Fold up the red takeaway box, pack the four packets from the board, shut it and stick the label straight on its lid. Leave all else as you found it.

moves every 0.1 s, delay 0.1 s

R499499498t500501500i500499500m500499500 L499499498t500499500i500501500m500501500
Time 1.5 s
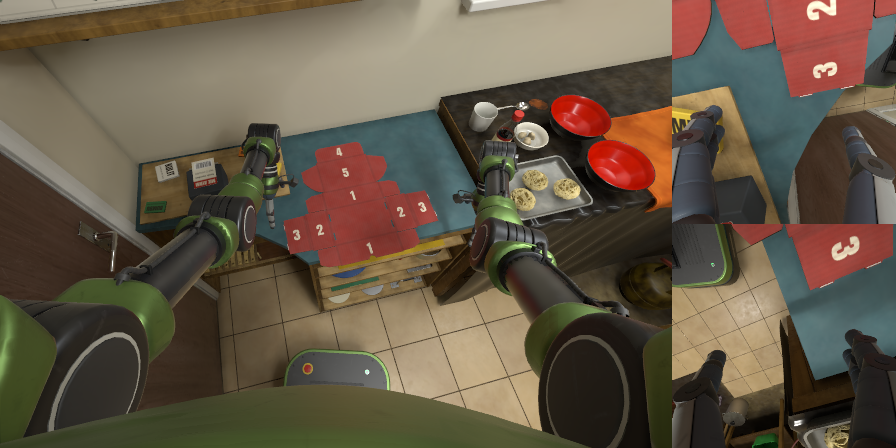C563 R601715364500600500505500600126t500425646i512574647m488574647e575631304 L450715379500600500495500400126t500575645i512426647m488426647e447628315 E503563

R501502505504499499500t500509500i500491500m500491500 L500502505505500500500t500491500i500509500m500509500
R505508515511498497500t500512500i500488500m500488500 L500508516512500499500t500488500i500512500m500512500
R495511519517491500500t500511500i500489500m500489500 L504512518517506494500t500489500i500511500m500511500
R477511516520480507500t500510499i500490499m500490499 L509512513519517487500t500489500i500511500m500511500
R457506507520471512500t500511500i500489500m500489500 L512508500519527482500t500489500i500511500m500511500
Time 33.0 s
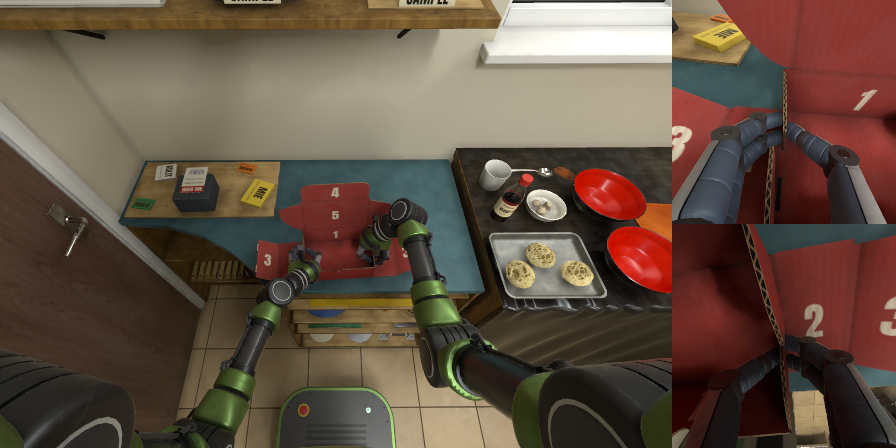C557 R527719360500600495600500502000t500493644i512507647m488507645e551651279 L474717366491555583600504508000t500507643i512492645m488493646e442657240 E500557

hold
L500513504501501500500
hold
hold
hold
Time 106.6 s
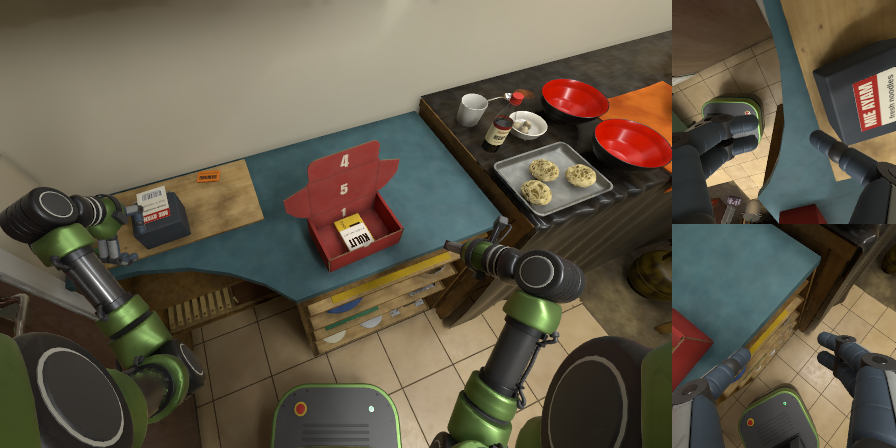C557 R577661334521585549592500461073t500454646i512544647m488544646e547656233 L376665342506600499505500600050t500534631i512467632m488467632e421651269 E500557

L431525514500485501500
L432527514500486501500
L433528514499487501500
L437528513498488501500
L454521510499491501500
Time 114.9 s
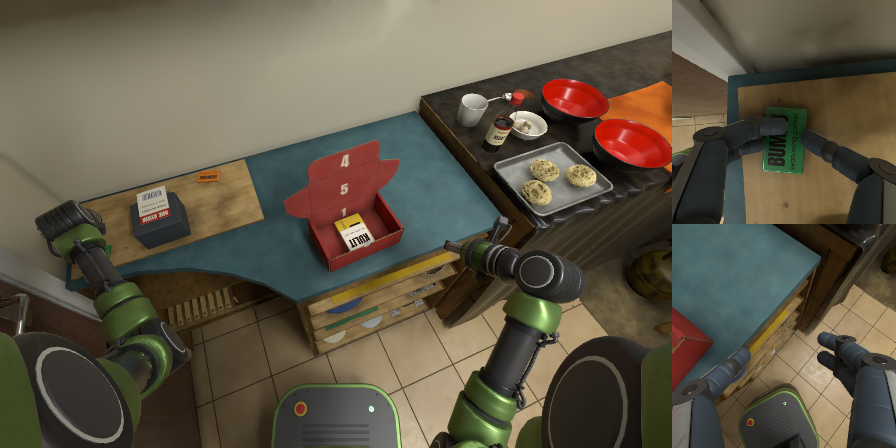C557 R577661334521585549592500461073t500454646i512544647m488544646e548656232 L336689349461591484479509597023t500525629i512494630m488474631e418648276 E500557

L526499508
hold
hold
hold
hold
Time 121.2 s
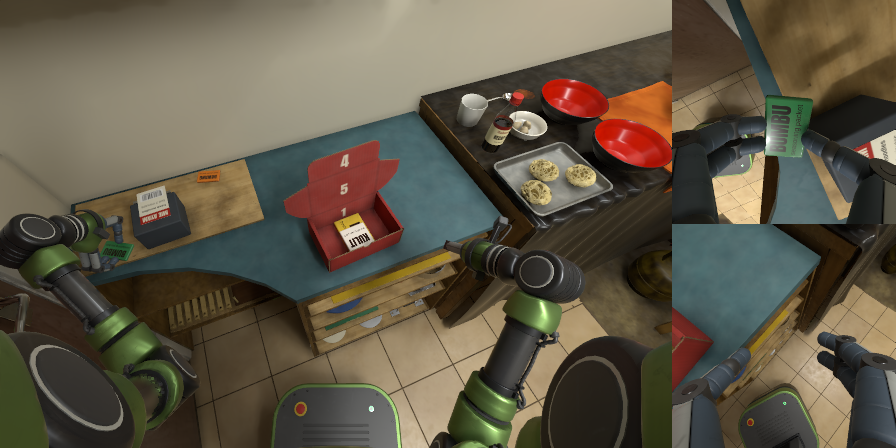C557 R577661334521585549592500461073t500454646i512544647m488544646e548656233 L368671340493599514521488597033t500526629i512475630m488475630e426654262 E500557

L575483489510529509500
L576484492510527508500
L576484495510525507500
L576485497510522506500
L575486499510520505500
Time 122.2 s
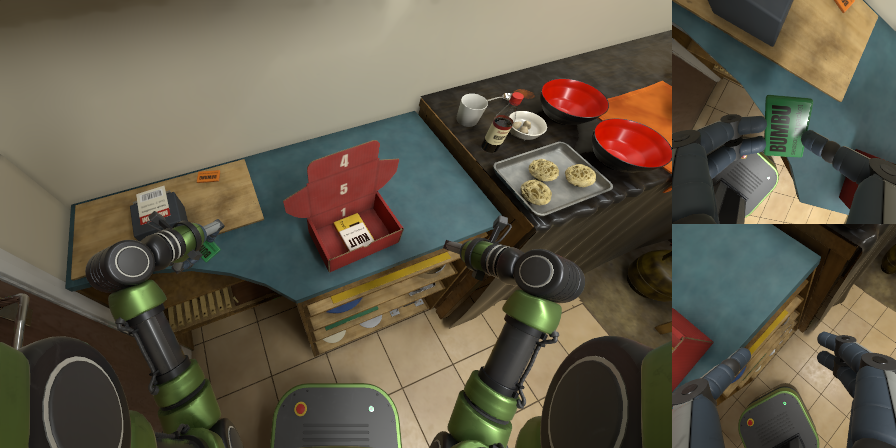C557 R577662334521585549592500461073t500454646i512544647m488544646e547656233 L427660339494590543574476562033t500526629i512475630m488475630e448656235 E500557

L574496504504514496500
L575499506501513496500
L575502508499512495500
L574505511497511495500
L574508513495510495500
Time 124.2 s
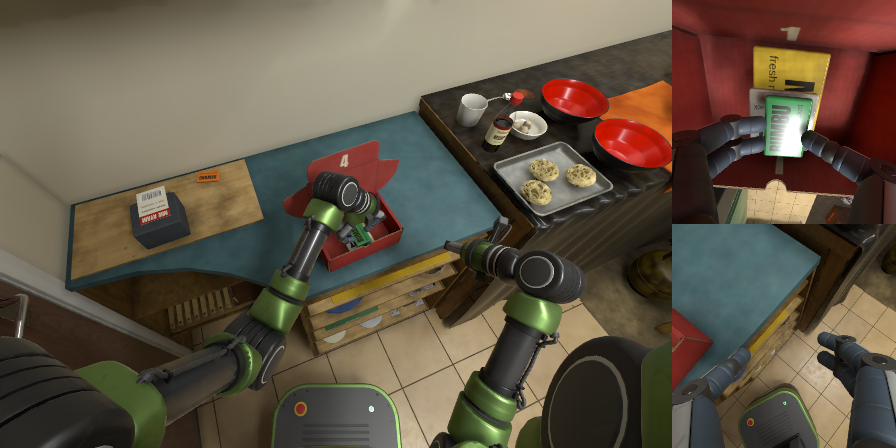C557 R577661334521585549592500461073t500454646i512544647m488544646e547656232 L514684360499600500590501543033t500525629i512475630m488475631e461649278 E500557

hold
hold
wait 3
L498499499
hold
hold
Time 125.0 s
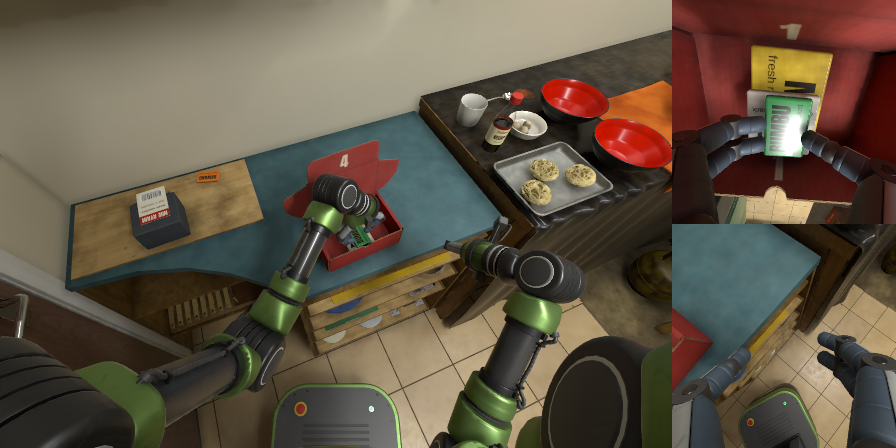C557 R577662334521585549592500461073t500454646i512544647m488544646e547656232 L514684360499600500590501543033t500525629i512475630m488475631e460650278 E500557

hold
L499500499
L499502499
L499504499
L499505499
L499506499
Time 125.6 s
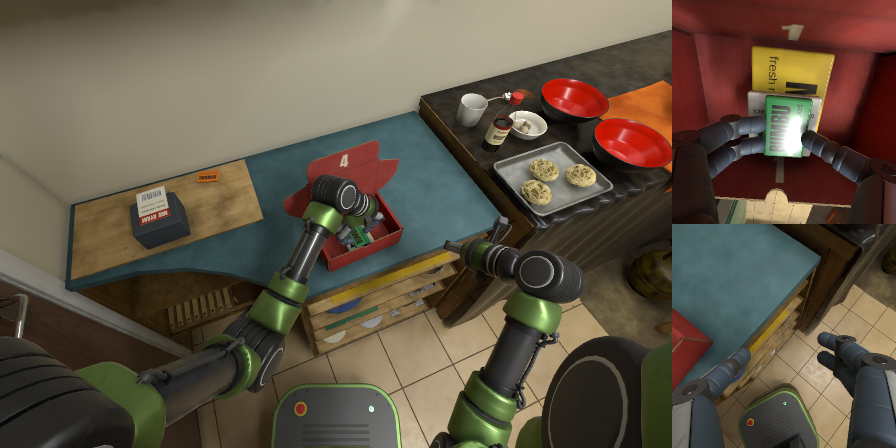C557 R577662334521585549592500461073t500454646i512544647m488544646e547656232 L514685360499600500590501543033t500525628i512475631m488475631e460650278 E500557

L499499499
hold
hold
hold
hold
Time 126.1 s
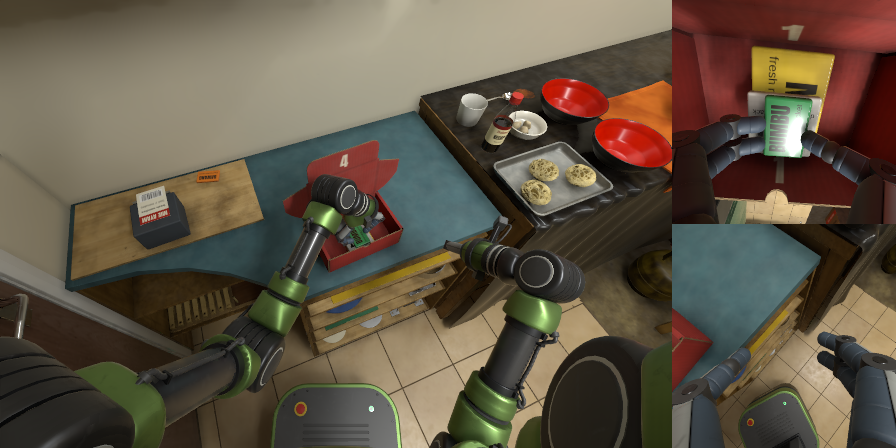C557 R577662334521585549592500461073t500454646i512544647m488544646e547656232 L513685360499600500590501543033t500525628i512474631m488474631e460650278 E500557

hold
L500497499t500497499i500502500m500502500
L500496499t500499500i500501500m500501500
L500495499t500501500i500499500m500499500
L499494499t500503500i500497500m500497500
L499484498t500505500i500495500m500495500
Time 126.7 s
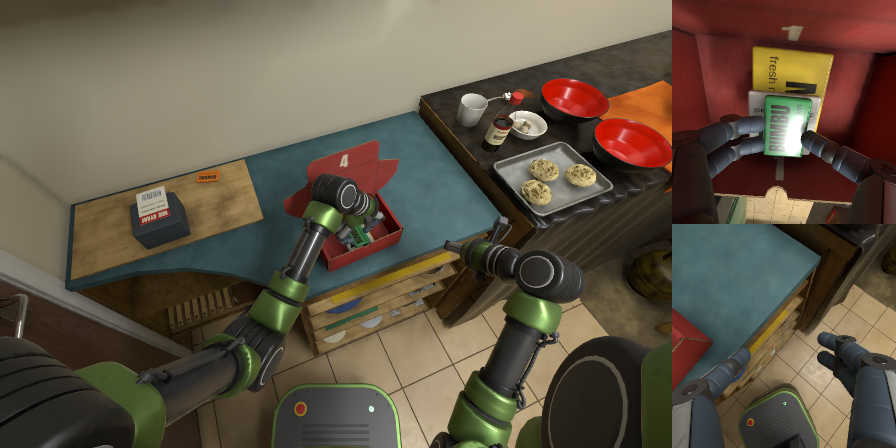C557 R577662334521585549592500461073t500454646i512544647m488544646e547656232 L514684360499600500590501543035t500526628i512474631m488474631e460650278 E500557

L500471498t500508503i500492502m500492502
L500460497t500507503
L499458493t500504501i500497500m500497500
L491468476499500504500t500510511i500491511m500491511
L481482457499499508500t500513514i500486514m500486514
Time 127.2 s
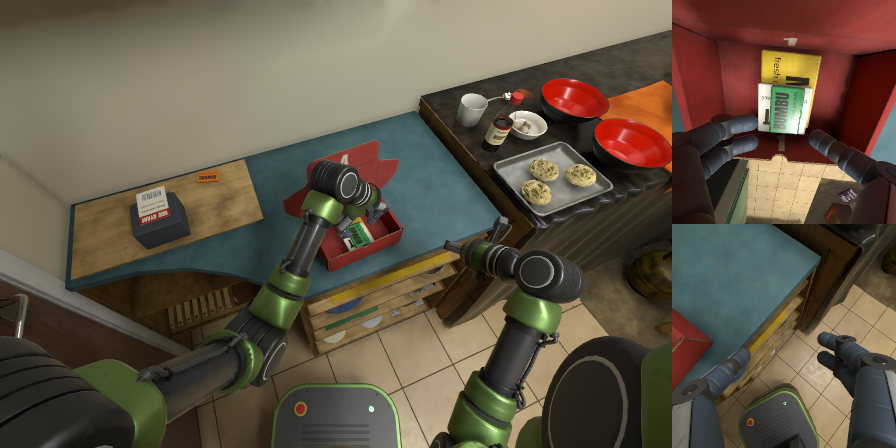C557 R577662334521585549592500461073t500454646i512544647m488544646e547656232 L514672359499600500590501543050t500534631i512467632m488466632e461649280 E500557

L470491443500499511500t500517512i500487511m500487511
L462493438500499511500i500491505m500490505
L456491440501501510500i500495502
L451489444501503509500t500502501
L447487449501505508500
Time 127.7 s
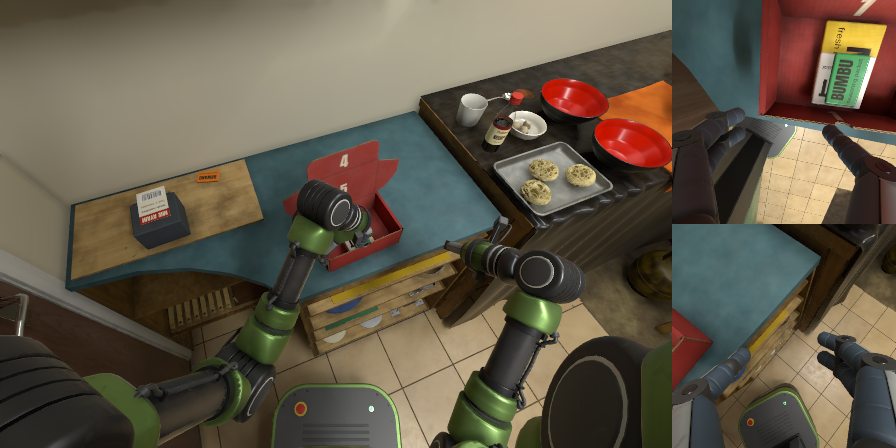C557 R577662334521585549592500461073t500454646i512544647m488544646e547656233 L499667336485599501590513543086t500552645i512449647m488449646e454654264 E500557

L444485453501508507500
L440484458502512505500
L437484466503517504500
L436487487506524502500
L439492509509529500500
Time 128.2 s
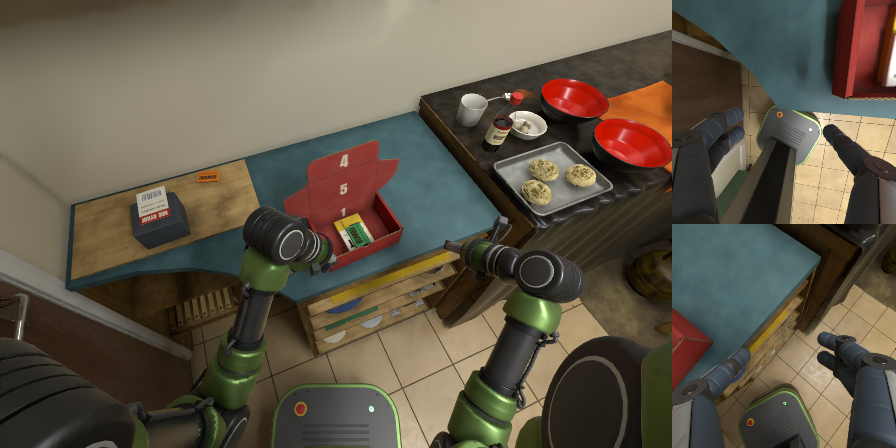C557 R577662334521585549592500461073t500454646i512544647m488544646e547656233 L475661321480598509595517527087t500552646i512449647m488448646e445657248 E500557

L448499534511528497500
L459505551511523496500
L467510562510517495500
L470512566510512495500
L470513566509509495500
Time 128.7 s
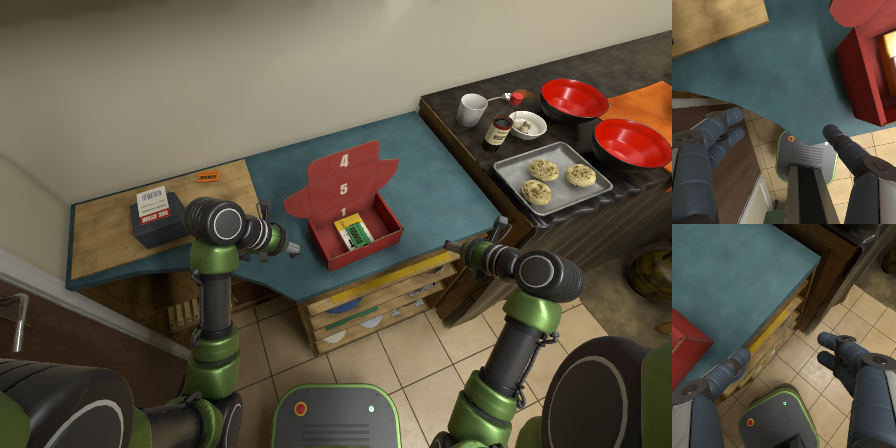C557 R577662334521585549592500461073t500454646i512544647m488544646e547656233 L459663340491596527599510499087t500552646i512449647m488448646e444656254 E500557

L469513565508506496500
L468512564507504496500
L467512564507502496500
L465512563506500497500
L463512562506499497500
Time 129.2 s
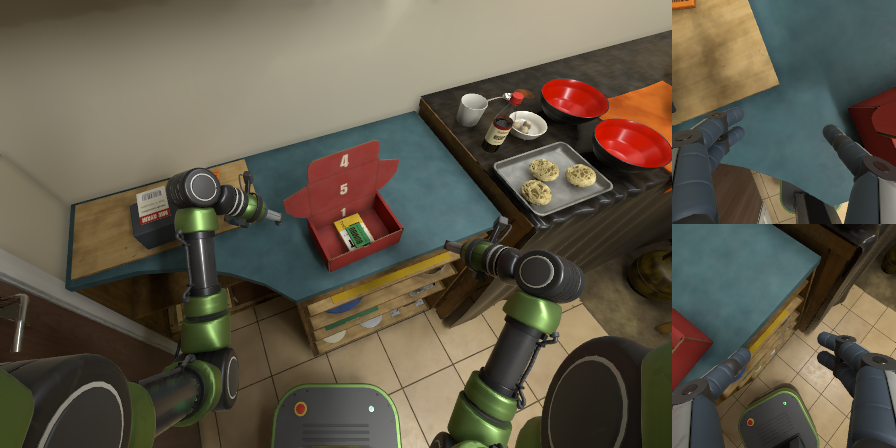C557 R577662334521585549592500461073t500454646i512544647m488544646e547656233 L447668364498593536600505493087t500552646i512449647m488448646e441654267 E500557

L460511561505498498500
L458510559504497498500
L456509557504496499500
L454509556503495499500
L452508554503495500500
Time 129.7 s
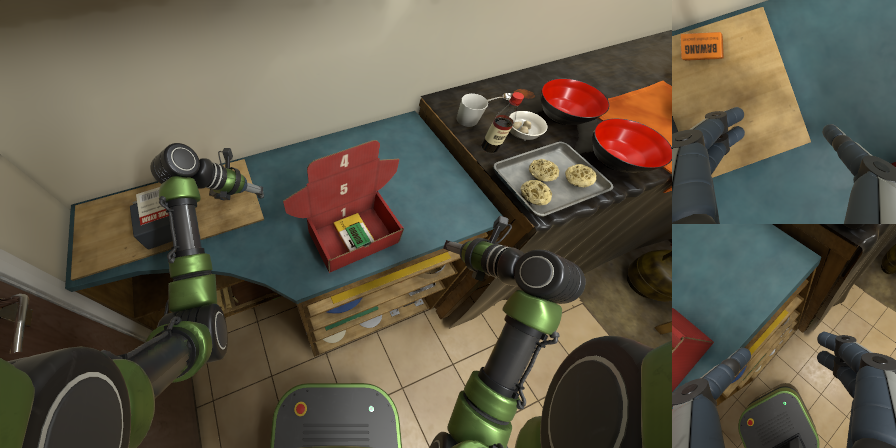C557 R577662334521585549592500461073t500454646i512544647m488544646e547656232 L429673390500591541600502497087t500552646i512449647m488448646e433646288 E500557

L450508553502494500500
L448507550501494501500
L445505548500493502500
L442503545499492503500
L444502540498492504500
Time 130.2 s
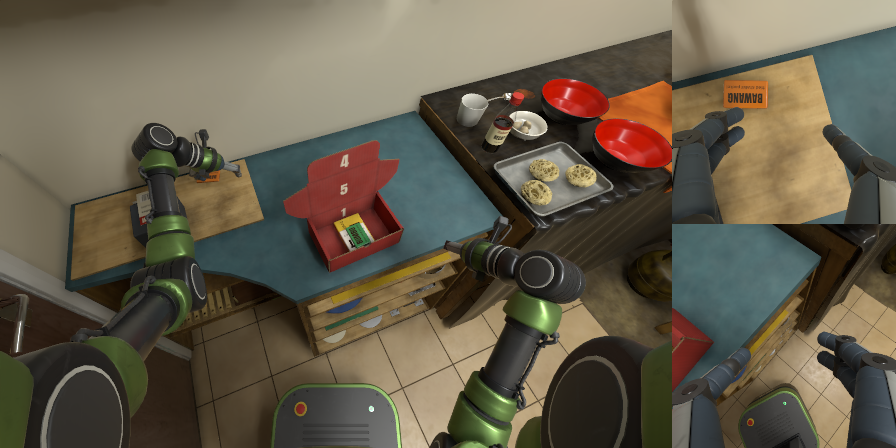C557 R577661334521585549592500461073t500454646i512544647m488544646e547656232 L408676411495591541600503505087t500552646i512449647m488448646e422632306 E500557

L458501527
L477500514
hold
L499498500500499501500
hold
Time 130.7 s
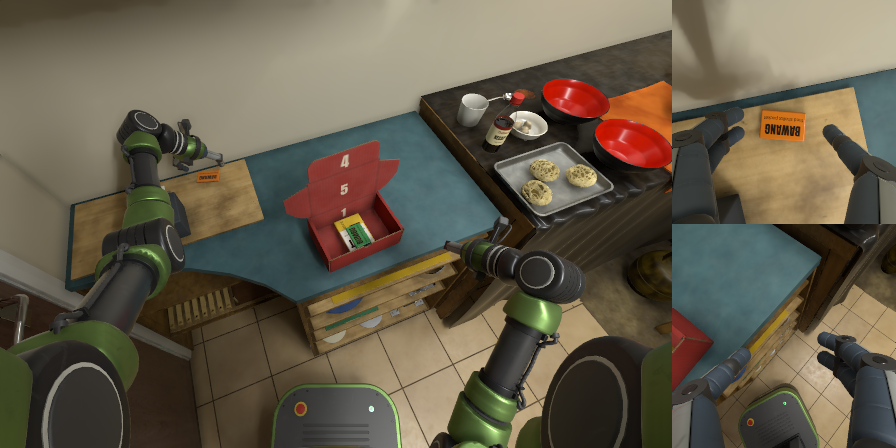C557 R577661334521585549592500461073t500454646i512544647m488544646e547656232 L397677418491591540599505510087t500552646i512449647m488448646e417621314 E500557

hold
hold
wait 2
L502499498
hold
hold
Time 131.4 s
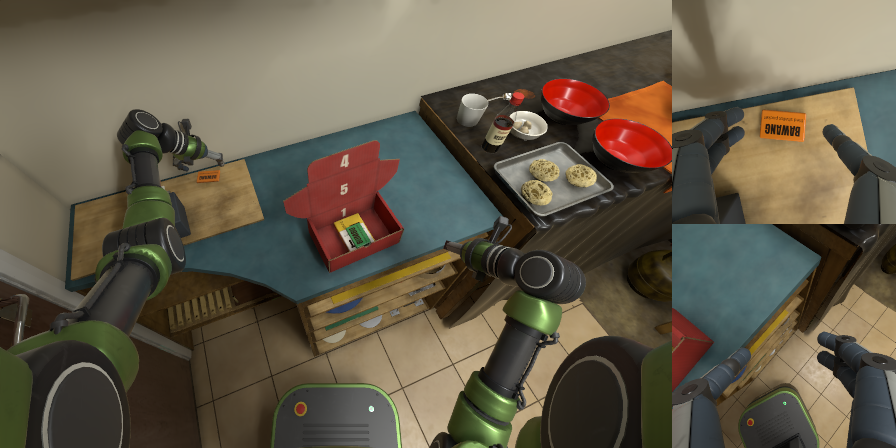C557 R577661334521585549592500461073t500454646i512544647m488544646e547656232 L398676418491591540599506511087t500552646i512449647m488448646e417622313 E500557

hold
L501499499
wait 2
L497511500t500498500i500501500m500502500
L494524502t500491500i500506500m500507500
L494532502t500497500i500502500m500503500
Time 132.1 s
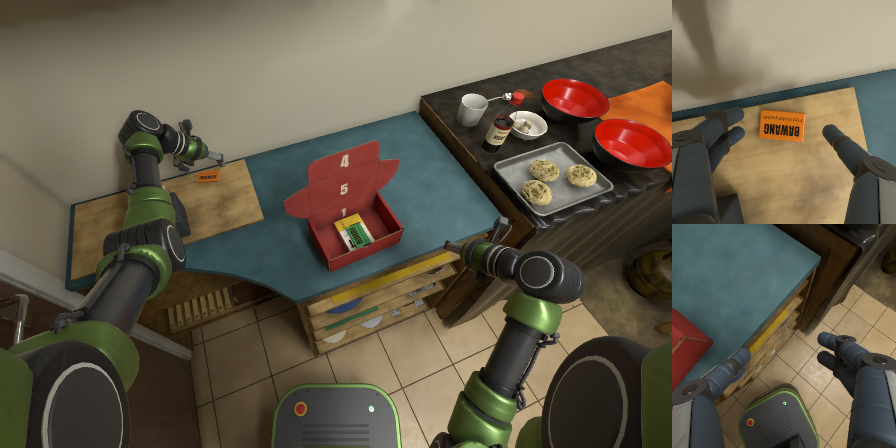C557 R577661334521585549592500461073t500454646i512544647m488544646e547656232 L397679418491591539599506511083t500550646i512450647m488450646e416621314 E500557

L496530501t500490500i500508500m500509500
L499520499t500503500i500499500m500499500
Lt500503500i500499500
hold
Lt500497499i500504499m500503499
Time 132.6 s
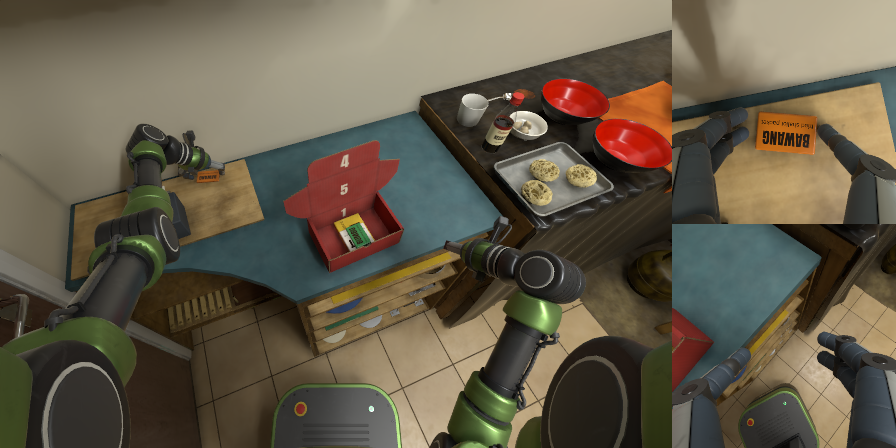C557 R577661334521585549592500461073t500454646i512544647m488544646e547656232 L396687419491591540599506511078t500548646i512452647m488453646e415617316 E500557

Lt500494500i500505500m500506500
Lt500484499i500512500m500513500
Lt500474495i500520498m500520497
L500500499t500501499i500500499m500499499
Lt500507499m500498499
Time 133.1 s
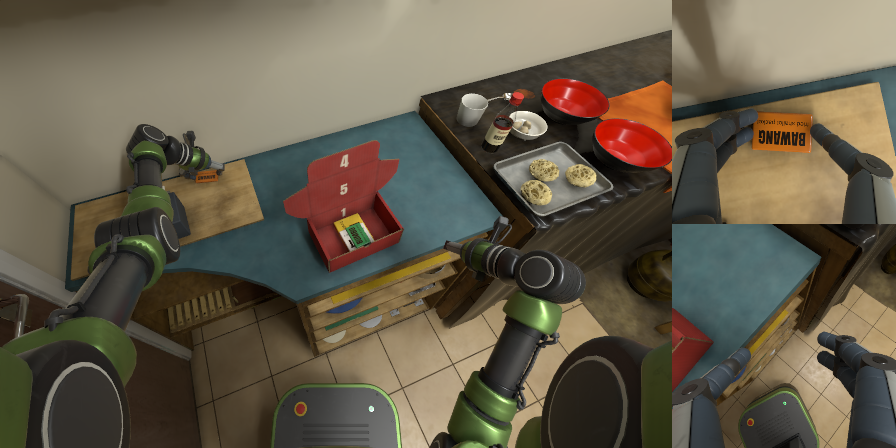C557 R577661334521585549592500461073t500454646i512544647m488544646e547656232 L396687419491591540599505511053t500534644i512468646m488460646e415617317 E500557

Lt500507496i500493495
L501502499t500499499i500499500m500503500
L501501499t500495499i500502500
L501501498501500500500t500495499i500502500m500506498
L501502498t500497499m500505498
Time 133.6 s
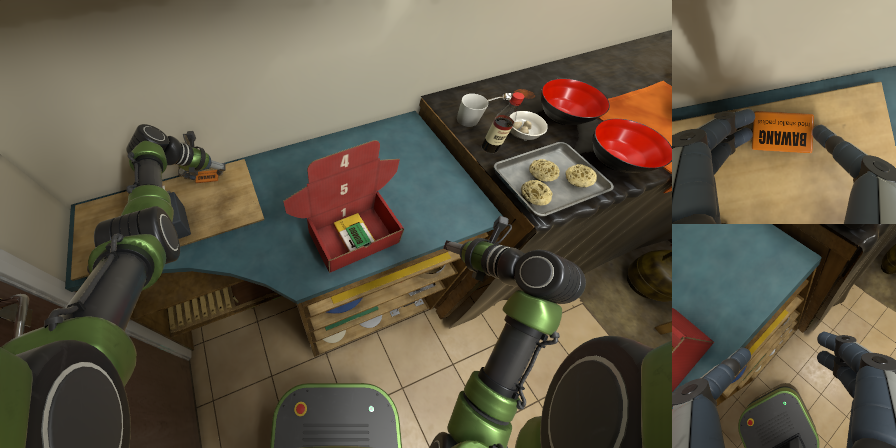C557 R577661334521585549592500461073t500454646i512544647m488544646e547656232 L396688419490591540599506511062t500539642i512462644m488458645e415617317 E500557

hold
hold
hold
L502501487m500506500
L503501476
L505501465
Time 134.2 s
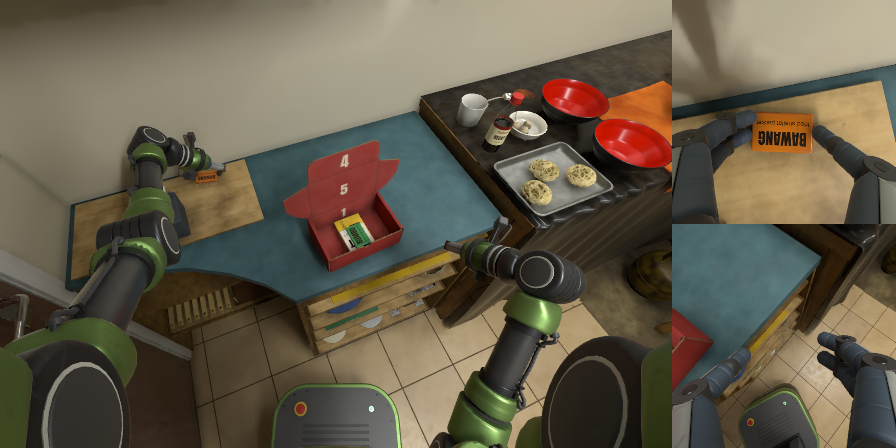C557 R577662334521585549592500461073t500454646i512544647m488544646e547656232 L396688417490591540599506511061t500539641i512463643m488458644e416622313 E500557

L505501462
L504501471
L502501482
hold
hold
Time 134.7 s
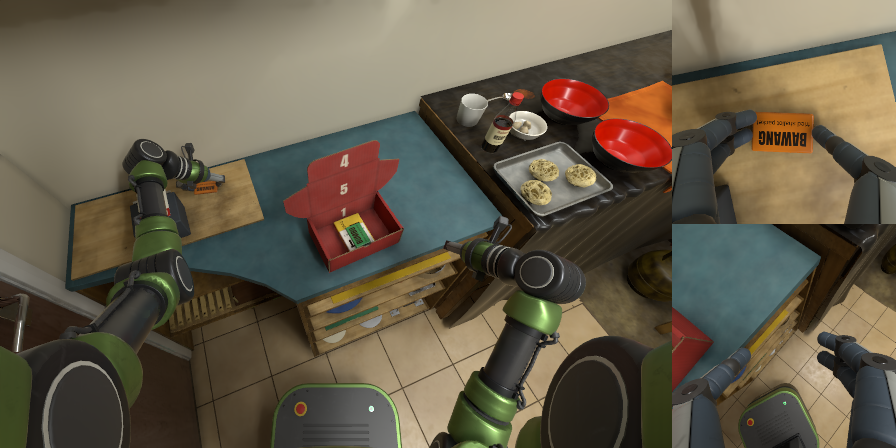C557 R577661334521585549592500461073t500454646i512544647m488544646e547656232 L397688408490591541599506511061t500539641i512463643m488458644e419633304 E500557

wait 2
L500499498t500498500m500502500
L500497498t500499500m500500501
Lt500502502i500498502m500498502
L500496498t500503504i500497504m500497503
L500491499t500504504i500496503m500497502
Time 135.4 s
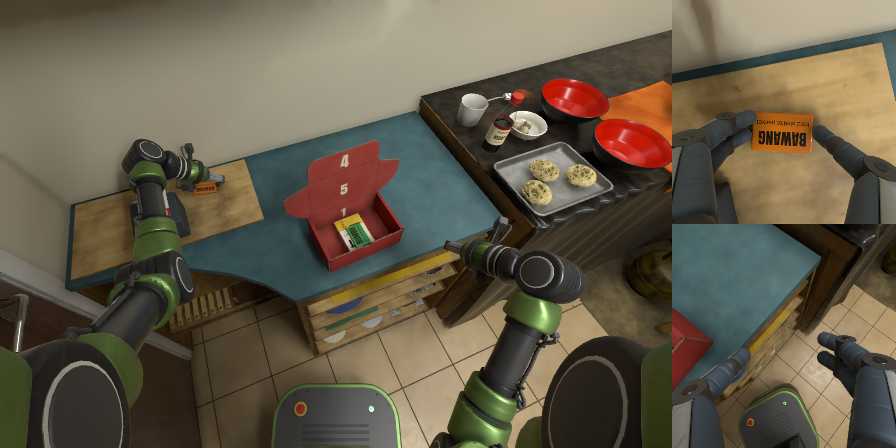C557 R577661334521585549592500461073t500454646i512544647m488544646e547656232 L398688407491591540599506511064t500540642i512462644m488456645e419633303 E500557

L502484500500497500500t500500498i500501494m500505494
L511473509497485497500t500493488i500507485m500512485
L520466518494471493500t500492491i500504494m500508494
L523464524493460490500t500489497i500505500m500507500
L519468522493455488500t500498494i500501496m500502496
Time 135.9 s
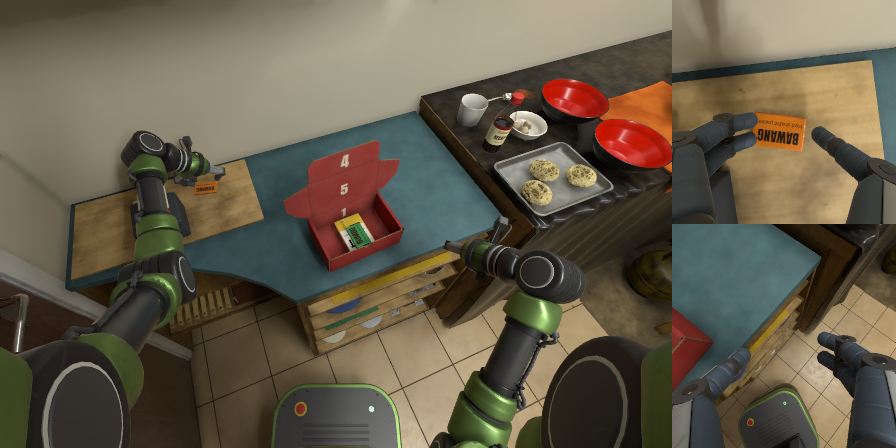C557 R577661334521585549592500461073t500454646i512544647m488544646e548656232 L401680410488593535596502528054t500536636i512465637m488465637e422631306 E500557

L510476516495453488500t500495498i500506496m500506496
L500484509495452487500t500503496i500498496m500498496
L492493502495452487500t500498498i500501499m500501499
L486501496495452487500t500491495i500506498m500506498
L484508489494453488500t500500499i500500499m500500499
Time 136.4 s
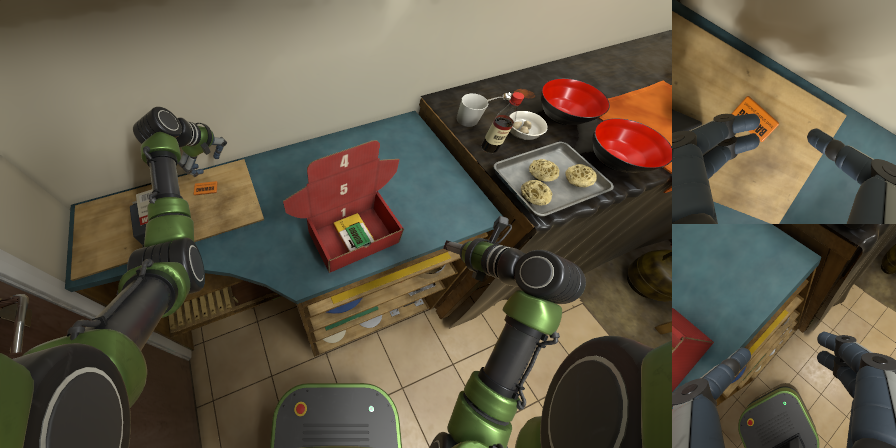C557 R577661334521585549592500461073t500454646i512544647m488544646e547656232 L402673415487598517559494581047t500532632i512468634m488468634e424629309 E500557

L484514484493453488500t500496497i500503497m500503497
L487517479492453488500t500507501i500496499m500496499
L489518478493455488500
L494514483495467492500
Lm500498500
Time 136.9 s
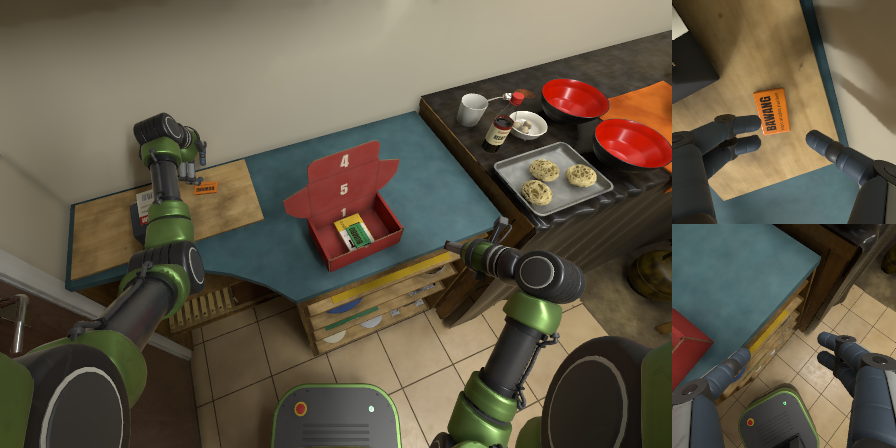C557 R577661334521585549592500461073t500454646i512544647m488544646e547656232 L397679408498600502498498600047t500533631i512468632m488469632e424631307 E500557

L500502495t500501500
hold
hold
L500499499500500500500
L501506499
L502519498
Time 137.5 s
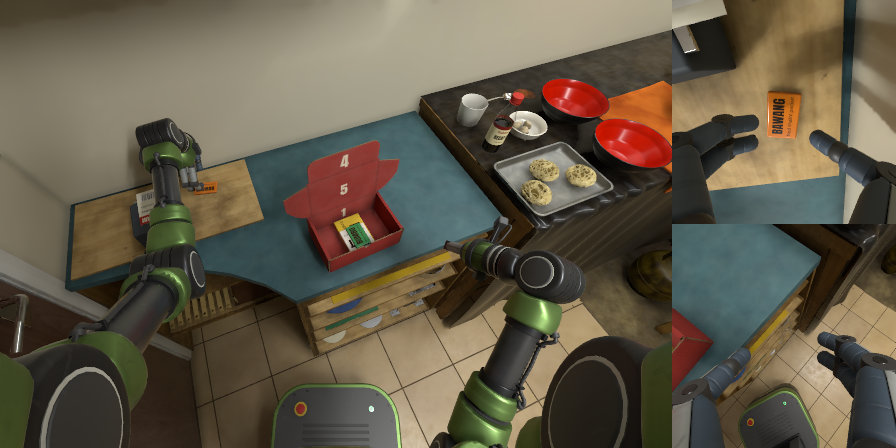C557 R577661334521585549592500461073t500454646i512544647m488544646e547656232 L396680407500600500488500599050t500534631i512468632m488467632e424631307 E500557

L502529497
L502532497
L501525498
L501515499
hold
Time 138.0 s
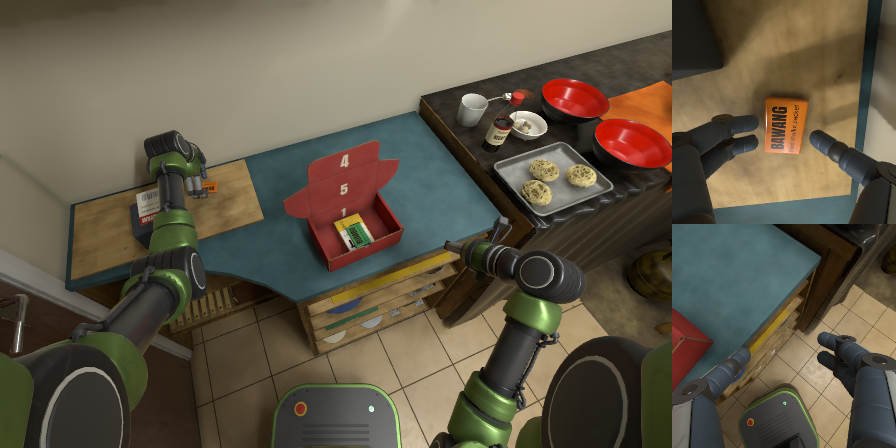C557 R577661334521585549592500461073t500454646i512544647m488544646e547656232 L397690406500600500488500599050t500534631i512468632m488467632e425632306 E500557

hold
hold
Lt500496499i500504499m500504499
Lt500495499m500505499
Lt500496499i500504499
Lt500497499i500506499m500506499
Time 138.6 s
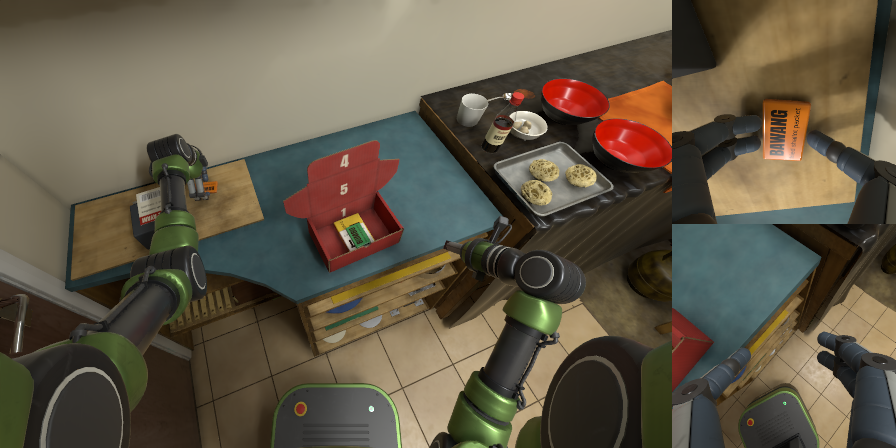C557 R577661334521585549592500461073t500454646i512544647m488544646e547656232 L397691406500600500488500599042t500530630i512471631m488471631e425632306 E500557

Lt500494500i500505500m500505500
Lt500499500i500501500m500505500
Lt500498499m500501500
Lt500497498i500502499m500501499
Lt500496498
Lt500495498i500503499m500502499
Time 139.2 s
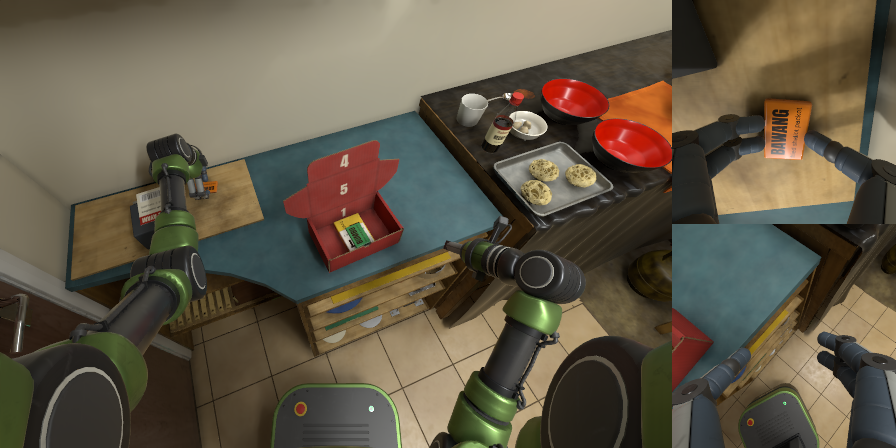C557 R577662334521585549592500461073t500454646i512544647m488544646e547656232 L397691406500600500488500599035t500526628i512474630m488474630e425632306 E500557

L500499498m500503499
L500498498
Li500503500
L500497499t500497499m500503499
Li500503499
L500496499
hold
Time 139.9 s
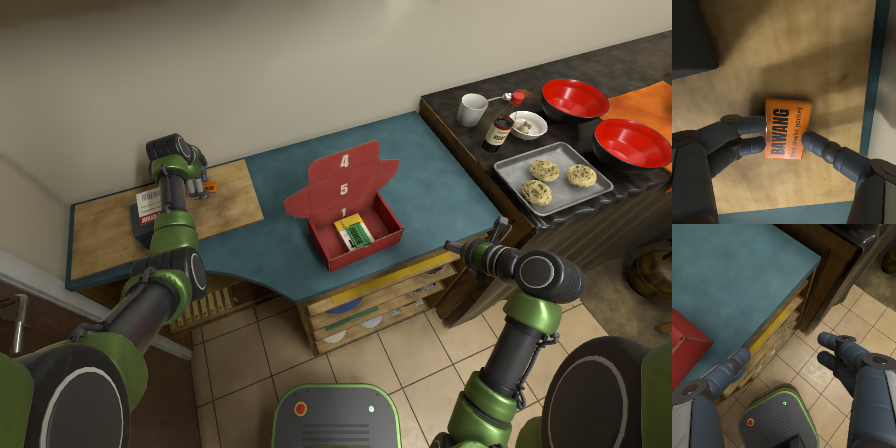C557 R577661334521585549592500461073t500454646i512544647m488544646e547656232 L397691406500600500488500599033t500526628i512475630m488475630e425632306 E500557

hold
L501498499
hold
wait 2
L500495499
L500490499
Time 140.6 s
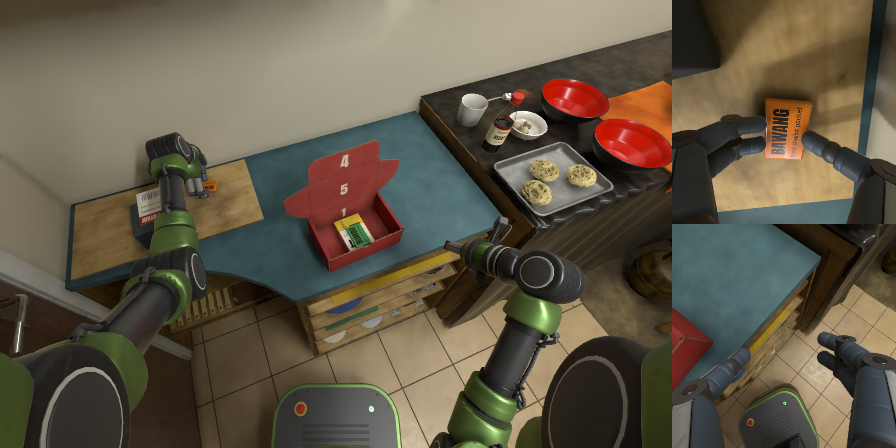C557 R577661334521585549592500461073t500454646i512544647m488544646e547656232 L397690406500600500488500599033t500526628i512475630m488475630e425632306 E500557

L500483499
L503478496499501500500
L516481483495508502500
L531487467490516505500
L543493453486522507500
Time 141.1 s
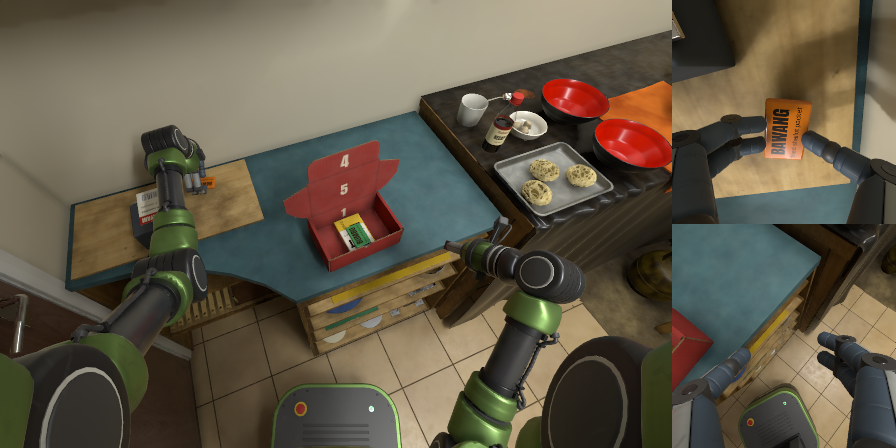C557 R577661334521585549592500461073t500454646i512544647m488544646e547656232 L400684402498600496494504600033t500526628i512475630m488475630e427634304 E500557

L548493447485524508500
L548492445485525508500
L548490444487525507500
L548488444488524507500
L548487444489524506500
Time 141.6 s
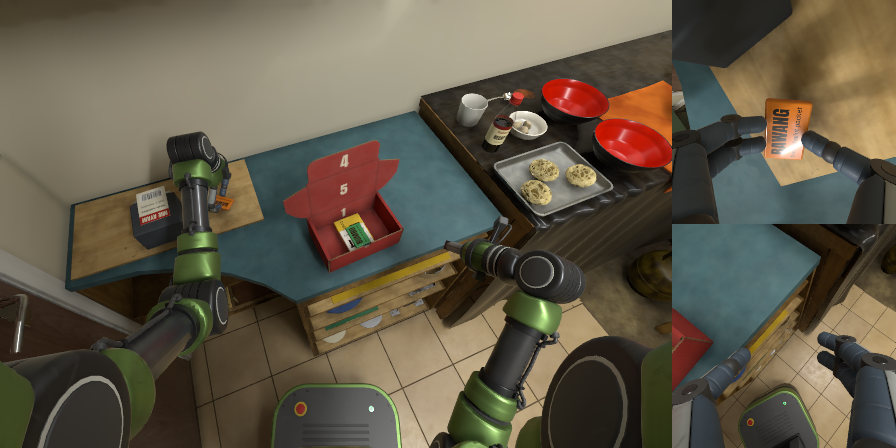C557 R577662334521585549592500461073t500454646i512544647m488544646e547656232 L419680381483597482525522594033t500526628i512475630m488475630e436644292 E500557

L548485444490523505500
L548484444491522505500
L548483444493522504500
L548483445494521504500
L549482446496520503500
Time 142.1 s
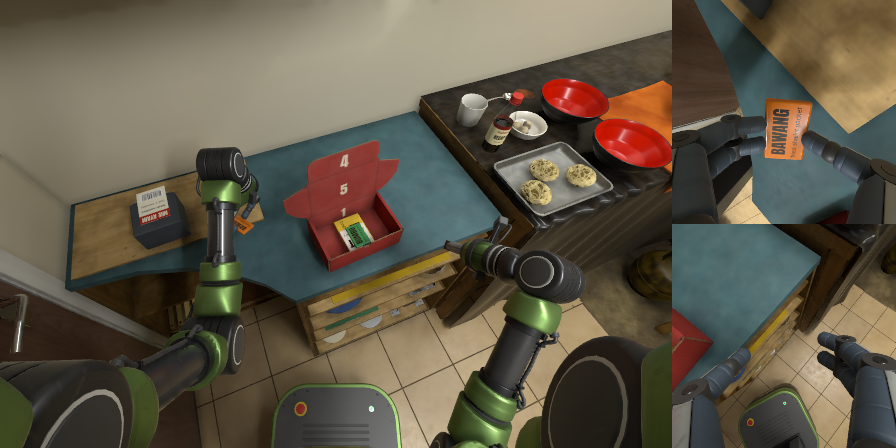C557 R577662334521585549592500461073t500454646i512544647m488544646e547656232 L437674359470593479550534579033t500526628i512475630m488475630e444651278 E500557

L550482447498519502500
L552483449500518500500
L554484452502518498500
L558485457504516496500
L562486464505515493500
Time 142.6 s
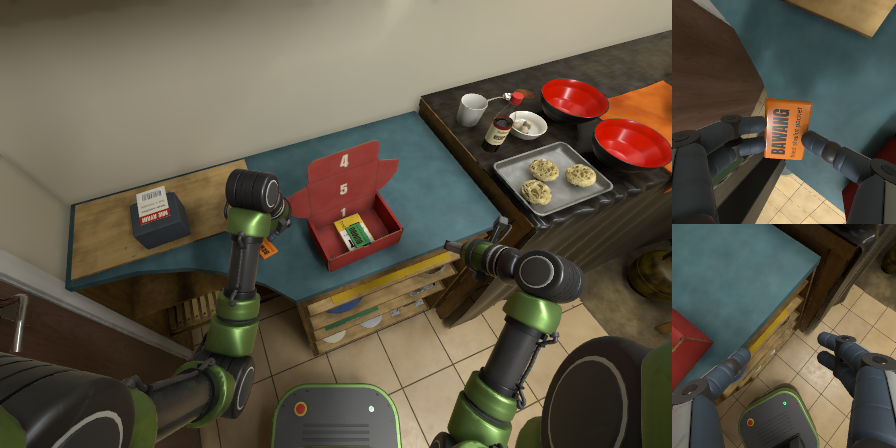C557 R577662334521585549592500461073t500454646i512544647m488544646e547656233 L458668340465593488568534564033t500526628i512475630m488475630e448655264 E500557

L566489472506513491500
L569492480507511488500
L570496490506509486500
L571498499505508485500
L570501508503507484500
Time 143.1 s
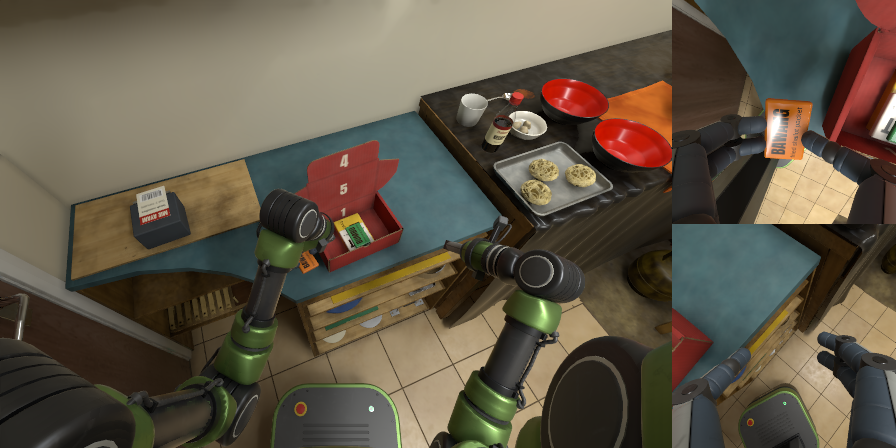C557 R577662334521585549592500461073t500454646i512544647m488544646e547656233 L482665333476597500581520556033t500526628i512475630m488475630e450656259 E500557

L569504517502507484500
L564507527501506485500
L558509537499507487500
L547511549497507490500
L535513556497507492500
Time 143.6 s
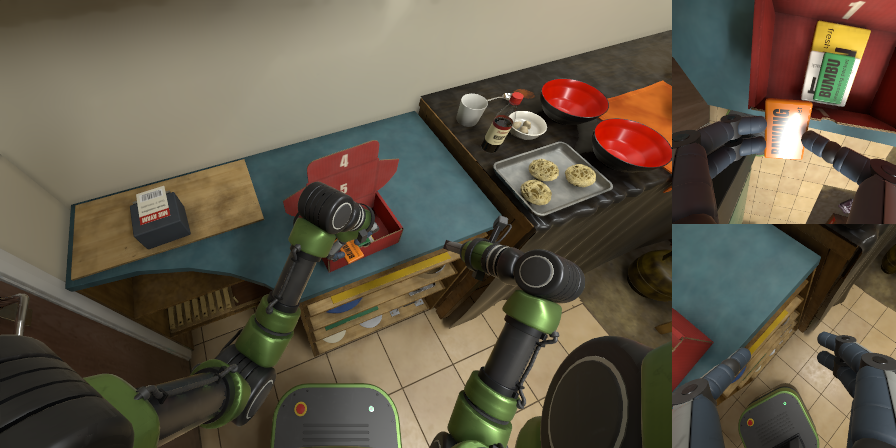C557 R577662334521585549592500461073t500454646i512544647m488544646e547656233 L508667342495600503588503548033t500526628i512475630m488475630e456654266 E500557

L517517553498505495500
L502522542499503497500
L495529526
L494533512
L497526504
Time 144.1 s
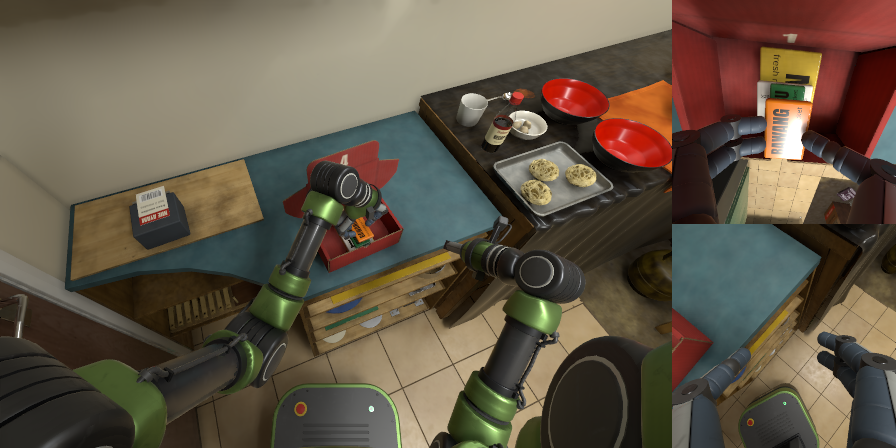C557 R577662334521585549592500461073t500454646i512544647m488544646e547656232 L514677360500600500590500543033t500526628i512475630m488475630e461649279 E500557

L498515500
hold
hold
hold
hold
hold
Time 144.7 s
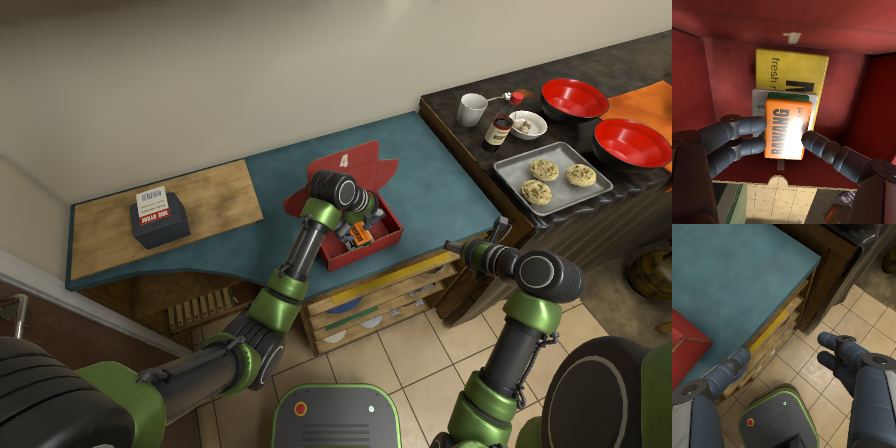C557 R577662334521585549592500461073t500454646i512544647m488544646e547656232 L513681360500600500590500543033t500526628i512475630m488475630e460649278 E500557

hold
L499499499t500496499m500502500
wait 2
L499501499
L499503499
L499505499
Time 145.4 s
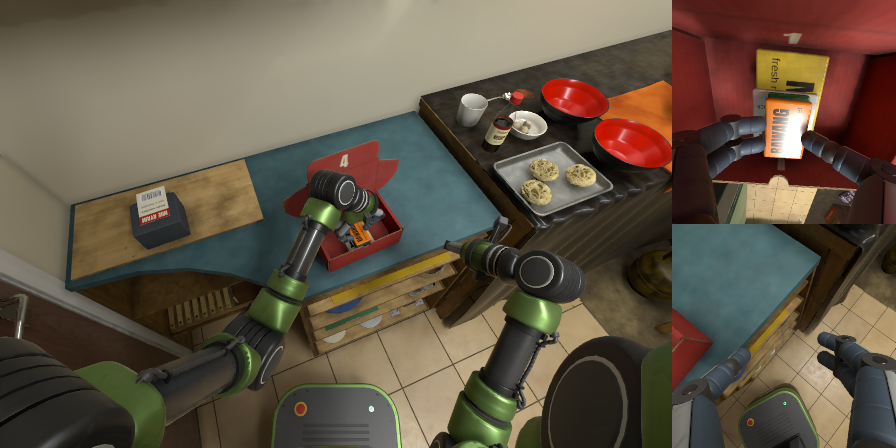C557 R577662334521585549592500461073t500454646i512544647m488544646e547656232 L513681360500600500590500543033t500525629i512475630m488475631e460649278 E500557

L499506499
L499506499
L499506499
L499505499
L499499499
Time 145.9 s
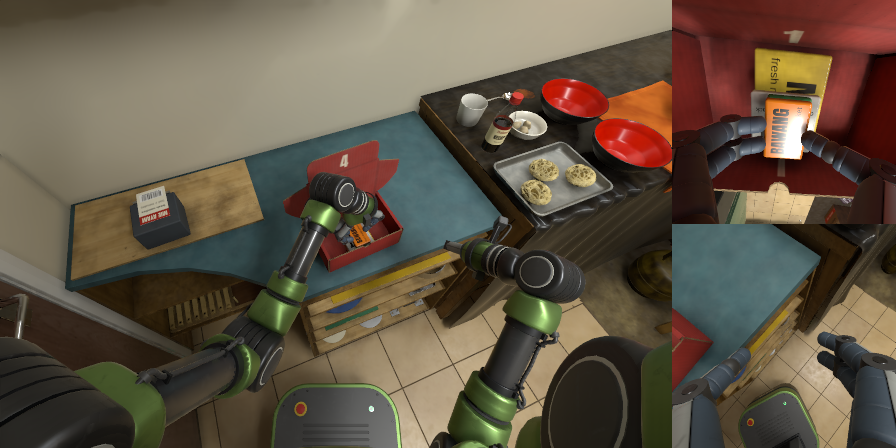C557 R577662334521585549592500461073t500454646i512544647m488544646e547656233 L513683360500600500590500543033t500525628i512475630m488475631e460650278 E500557

hold
hold
hold
hold
hold
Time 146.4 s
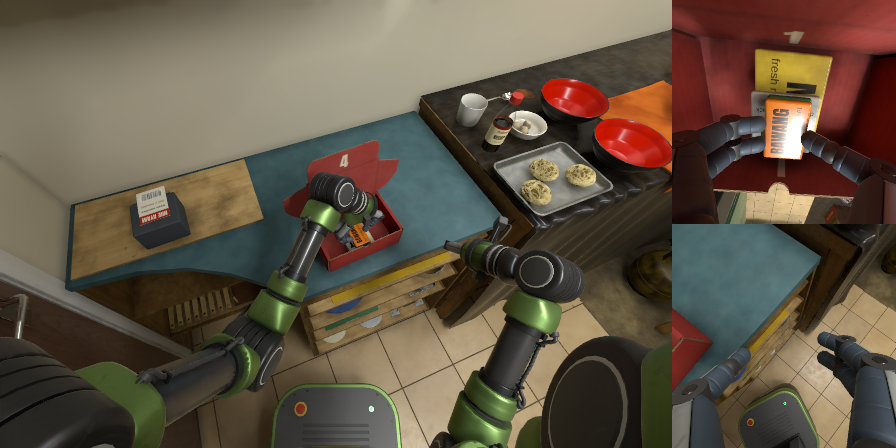C557 R577662334521585549592500461073t500454646i512544647m488544646e547656232 L513683360500600500590500543033t500525628i512475630m488475631e460650278 E500557

L500497499t500498499i500502499
L500496499t500499500i500501500m500501500
Lt500501500i500499500m500499500
L500495499t500503500i500497500m500497500
L500486498t500504500i500496500m500495500
L500475497t500508503i500492503m500492503
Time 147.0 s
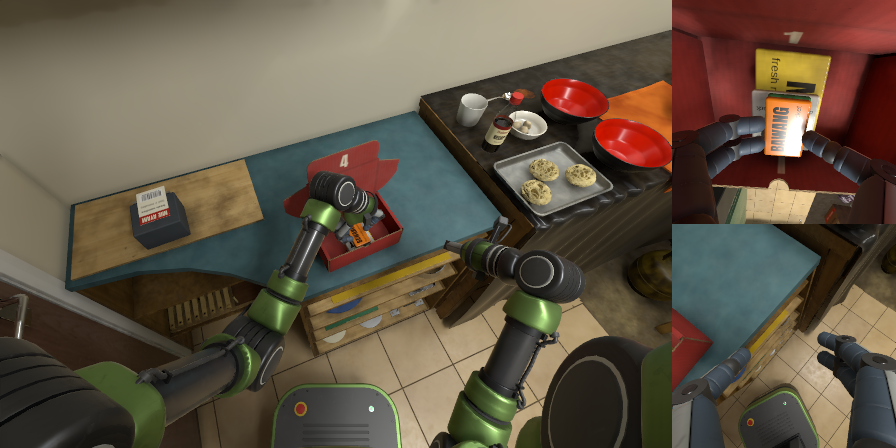C557 R577662334521585549592500461073t500454646i512544647m488544646e547656232 L513681360500600500590500543038t500528629i512473630m488473631e460649278 E500557

L500465497
L497463496501500501500t500505503
L482470491503502507500t500503501m500498500
L464480485506505514500
L450487480509509518500
